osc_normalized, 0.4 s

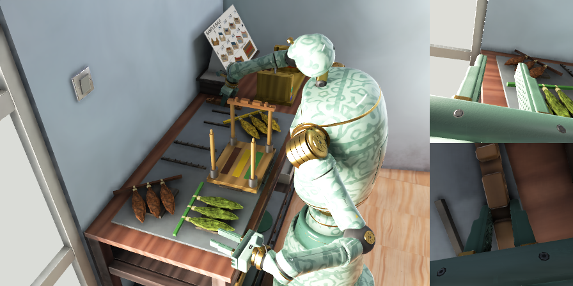R 630 -431 28, 34 -3 -94, -9 -100 0, 22. L 271 541 207, 99 -15 0, -15 -99 0, 36. Base. Camera -56 1263 1156, 32 -73 -60, -93 -37 -5

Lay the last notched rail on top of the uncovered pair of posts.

[-0.076, 0.131, 0.433, 0.000, 0.000, 0.000, 1.00, 0.000, 0.000, 0.000, 0.000, 0.000, 0.000, 0.34, 0.000, 0.000, 0.000]
